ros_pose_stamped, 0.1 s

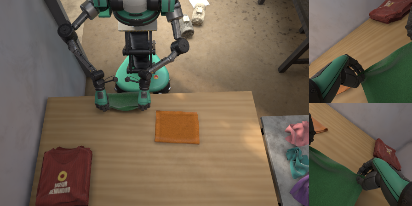R 652 -179 886, 5 9 -99, 100 2 6, 2, tips 16 43 122, 21 60 125, 4 60 124, -13 56 122, -28 58 109. L 650 29 882, 5 -9 -99, -100 0 -5, 4, tips 16 -41 122, 21 -61 125, 4 -60 125, -12 -56 122, -27 -58 109. Base. Camera 1196 107 2176, -40 1 -92, 1 100 0
right_pose: {position: {x: 0.6523, y: -0.1790, z: 0.8861}, orientation: {x: -0.700, y: -0.713, z: -0.051, w: 0.012}}
right_gripper: {position: 0.0018}
right_thumb: {thumb_x: 0.0162, thumb_y: 0.0432, thumb_z: 0.1218}
right_index: {index_x: 0.0211, index_y: 0.0602, index_z: 0.1248}
right_middle: {middle_x: 0.0040, middle_y: 0.0598, middle_z: 0.1245}
right_ring: {ring_x: -0.0126, ring_y: 0.0562, ring_z: 0.1217}
right_little: {little_x: -0.0278, little_y: 0.0582, little_z: 0.1093}
left_pose: {position: {x: 0.6501, y: 0.0286, z: 0.8815}, orientation: {x: 0.706, y: -0.707, z: 0.049, w: 0.015}}
left_gripper: {position: 0.0042}
left_thumb: {thumb_x: 0.0163, thumb_y: -0.0409, thumb_z: 0.1224}
left_index: {index_x: 0.0206, index_y: -0.0605, index_z: 0.1249}
left_middle: {middle_x: 0.0043, middle_y: -0.0596, middle_z: 0.1245}
left_ring: {ring_x: -0.0122, ring_y: -0.0558, ring_z: 0.1218}
left_little: {little_x: -0.0273, little_y: -0.0581, little_z: 0.1092}
base: {forward: 0.0000, left: 0.0000, turn_left: 0.000}

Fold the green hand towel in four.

right_pose: {position: {x: 0.6631, y: -0.1791, z: 0.8787}, orientation: {x: -0.700, y: -0.712, z: -0.045, w: 0.015}}
right_gripper: {position: 0.0000}
right_thumb: {thumb_x: 0.0165, thumb_y: 0.0516, thumb_z: 0.1186}
right_index: {index_x: 0.0207, index_y: 0.0521, index_z: 0.1220}
right_middle: {middle_x: 0.0042, middle_y: 0.0574, middle_z: 0.1234}
right_ring: {ring_x: -0.0126, ring_y: 0.0566, ring_z: 0.1216}
right_little: {little_x: -0.0270, little_y: 0.0583, little_z: 0.1092}
left_pose: {position: {x: 0.6601, y: 0.0288, z: 0.8748}, orientation: {x: 0.707, y: -0.705, z: 0.045, w: 0.019}}
left_gripper: {position: 0.0000}
left_thumb: {thumb_x: 0.0165, thumb_y: -0.0514, thumb_z: 0.1181}
left_index: {index_x: 0.0202, index_y: -0.0526, index_z: 0.1225}
left_middle: {middle_x: 0.0045, middle_y: -0.0571, middle_z: 0.1233}
left_little: {little_x: -0.0272, little_y: -0.0581, little_z: 0.1093}
base: {forward: -0.0002, left: 0.0000, turn_left: 0.000}
